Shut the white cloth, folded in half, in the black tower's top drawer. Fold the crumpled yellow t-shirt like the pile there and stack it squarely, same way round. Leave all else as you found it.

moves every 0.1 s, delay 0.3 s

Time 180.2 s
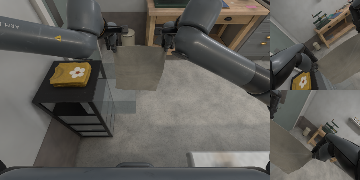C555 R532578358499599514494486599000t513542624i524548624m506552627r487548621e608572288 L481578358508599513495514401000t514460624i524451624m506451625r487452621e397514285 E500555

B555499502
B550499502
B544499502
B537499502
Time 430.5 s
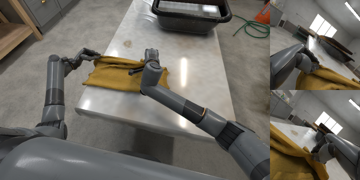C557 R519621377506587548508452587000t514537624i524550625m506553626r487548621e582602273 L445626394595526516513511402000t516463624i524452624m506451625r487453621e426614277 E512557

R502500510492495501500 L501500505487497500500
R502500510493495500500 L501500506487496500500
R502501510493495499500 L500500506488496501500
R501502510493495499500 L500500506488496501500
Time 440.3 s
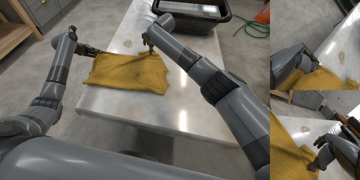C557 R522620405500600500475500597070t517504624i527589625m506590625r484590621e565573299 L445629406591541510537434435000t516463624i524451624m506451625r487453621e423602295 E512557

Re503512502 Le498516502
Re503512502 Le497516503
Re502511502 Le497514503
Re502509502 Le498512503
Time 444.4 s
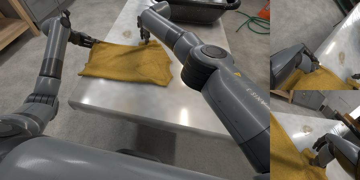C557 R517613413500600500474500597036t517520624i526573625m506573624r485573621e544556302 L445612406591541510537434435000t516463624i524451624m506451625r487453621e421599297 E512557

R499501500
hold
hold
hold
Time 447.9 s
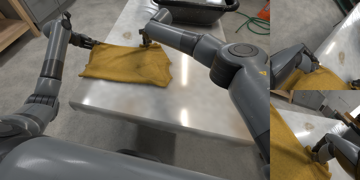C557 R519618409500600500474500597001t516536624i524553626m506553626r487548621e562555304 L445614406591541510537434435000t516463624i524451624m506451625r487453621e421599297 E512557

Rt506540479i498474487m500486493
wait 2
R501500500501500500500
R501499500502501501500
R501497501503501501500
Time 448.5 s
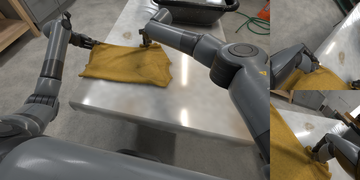C557 R518618408500600500474500597000t516537624i524552625m506551625r487548621e563555304 L445614406591541510537434435000t516463624i524451624m506451625r487453621e421599297 E512557

R500494501504500501500
R501492502506501501500
R500492502507501502500
R501493504507501502500
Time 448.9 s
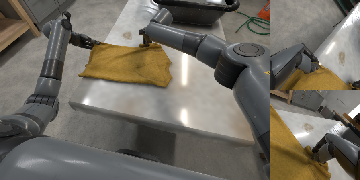C557 R519617409499600504475495597000t516537624i524552625m506551625r487548621e566554303 L445614406591541510537434435000t516463624i524451624m506451625r487453621e421599296 E512557

R501495506507501502500
R501496507507502502500
R501497507506502502500
R501499506505501501500
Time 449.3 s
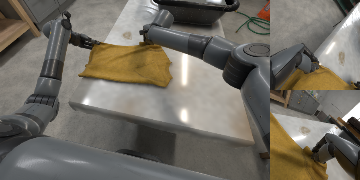C557 R519614411496599515477485596000t516537624i524552625m506551625r487548621e571555303 L445614406591541510537434435000t516463624i524451624m506451625r487453621e421599296 E512557

R500499504504500501500
R500499502
hold
hold
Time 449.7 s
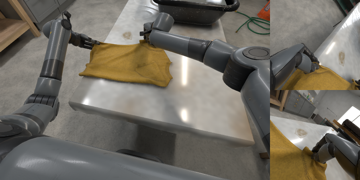C557 R519613414495597522479477595000t516537624i524552625m506551625r487548621e572557302 L445614406591541510537434435000t516463624i524451624m506451625r487453621e421599296 E512557

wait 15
R500497498501501500500 L500500501
R500493496501502500500 L500500503501501499500
R500490494501503500500 L500500504503501499500
R500488492501503500500e512492497 L500500504503501500500
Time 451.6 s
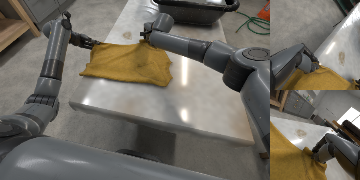C557 R519612414495597523479476595000t516537624i524552625m506551625r487548621e572557302 L445614406591541510537434435000t516463624i524451624m506451625r487453621e421599296 E512557

R499486489502503500500e513490499 L500500504503501500500
R499485488502504500500e513493498 L500499504504501500500
R498485487502504500500 L500500502505501500500
R498487486502505500500 L499500500507501499500
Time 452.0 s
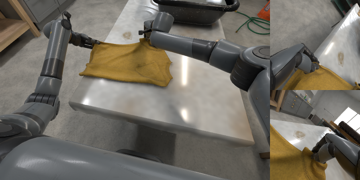C557 R519607410496596526484474595000t516537624i524552625m506551625r487548621e577554301 L445614408591540510535436432000t516463624i524451624m506451625r487453621e421599297 E512557

R498488485502505500500 L499499498510502499500
R497488484502505500500 L499498497512503499500
R497488483502506500500 L500498496512504500500
R497490482503506500500 L499497495513504500500
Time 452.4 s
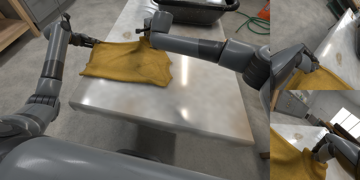C557 R518601404498595530491470595000t516538624i524552625m506551625r487548621e583552300 L445614409592538512533444424000t516463624i524451624m506451625r487453621e421601295 E512557

R497491482503505500500 L499497493513503499500
R497492482502506500500 L499497493513503499500
R497493482502506500500e504498498 L498497494513504499500
R497495483503506500500e503497499 L498498494513504499500
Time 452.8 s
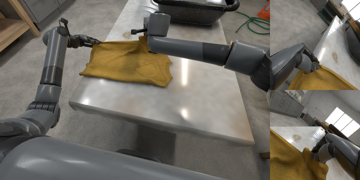C557 R517596397500594534499466594000t516538624i524552625m506551625r487548621e587552298 L444612406592536514529459413000t516463624i524451624m506451625r487453621e421604290 E512557

R497498483503506500500 L499498494513503500500
R496500483503505499500 L499500494512503500500
R496501483504505499500 L499500495512504499500
R496503483504506499500 L499501494513504499500
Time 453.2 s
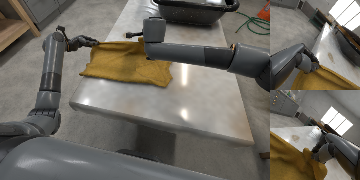C557 R516594389503592538508462592000t516538624i524552625m506551625r487548621e589552297 L444612404593533515523477405000t516463624i524451624m506451625r487453621e422607285 E512557

R496505483504506499500 L499501494513503499500
R496506483504506499500 L499501495513503499500
R497506484505506499500e496505501 L499501495513504500500
R496506485505506499500e494504502 L499501495513504500500
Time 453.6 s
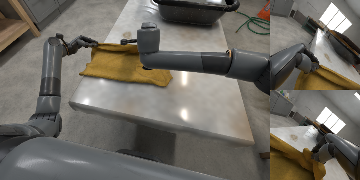C557 R514595382507590544514456589000t516538624i524552625m506551625r487548621e588555297 L443612401594529516518496402000t515463623i524451624m506451625r487453621e423610283 E512557

R496506485504506499500 L499500495512504499500
R496507485504506499500 L499501495512504499500
R498508487504505499500 L499501495513504500500
R497509488503505498500 L499501495513504500500
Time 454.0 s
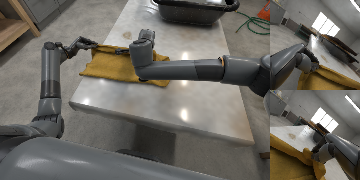C557 R513597375513586549522449583000t516538624i524552625m506551626r487548621e586557298 L443612399595525516512515402000t515463623i524451624m506451625r487453621e425611282 E512557

R497509488503505498500 L499501495513504499500
R497511488503505499500 L498502495513503499500
R498512489503505499500 L499503495513503500500
R497512490503505499500 L500503495512504500500
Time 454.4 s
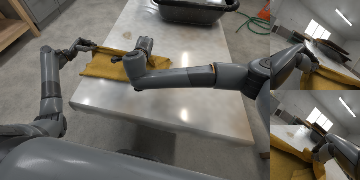C557 R511601370518583553527444579000t515538624i524552625m506551626r487548621e582561298 L443612397596522515507534406000t515463623i524451624m506451625r487453621e427610284 E512557

R498512492503504498500e489506502 L499503495511504499500
R498511493502503499500 L498502496510503499500
R498508495502503499500 L499502497508502500500
R499507496 L500501498505502500500
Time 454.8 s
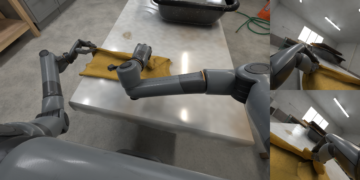C557 R511606365523580555531440574000t515538624i524552625m506551626r487548621e578565299 L442614395597519514502551414000t515462623i524451624m506451625r487453621e428609287 E512557

L500500499503501500500
R500501499500501500500
hold
hold
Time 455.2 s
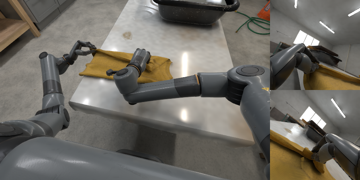C557 R510609364526579556532438572000t515538624i524552625m506551626r487548621e577567298 L442614394598517513501558419000t515462623i524451624m506451625r487453621e428608289 E512557

hold
R500500499 L500500499502501501500
L499500498504501501500
R500501498501500500500 L499500497506502501500
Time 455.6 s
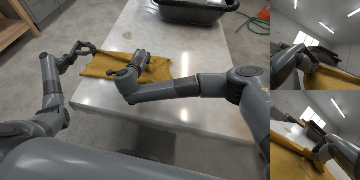C557 R510609364526579556533438571000t515538624i524552625m506551626r487548621e576568298 L442614394598517513500558419000t515462623i524451624m506451625r487453621e428608289 E512557

R501502498 L499500496507502501500
R501502497501499500500 L499499496509502501500
R501501497 L498500495510503502500
R500501496501500499500 L498500495511503502500
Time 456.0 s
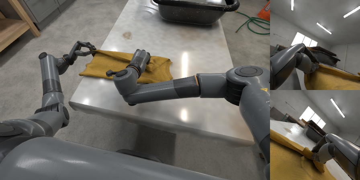C557 R510609363526578557533438571000t515538624i524552625m506551626r487548621e576568298 L442614393598518512497565424000t515462623i524451624m506451625r487453621e427607291 E512557

R500502496 L498499495511503502500
R500502497 L499500495509503502500
R501502498501500500500 L499499496508502502500
R501501498 L499499497507502501500
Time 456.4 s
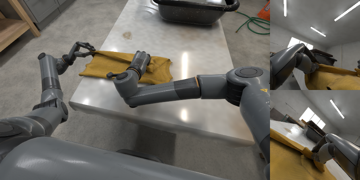C557 R511610361526577558532436570000t515538624i524552625m506551626r487548621e577569298 L441614390598519511493576435000t515462623i524451624m506451625r487453621e426604294 E512557

L499500498505502501500
R500500499
hold
hold
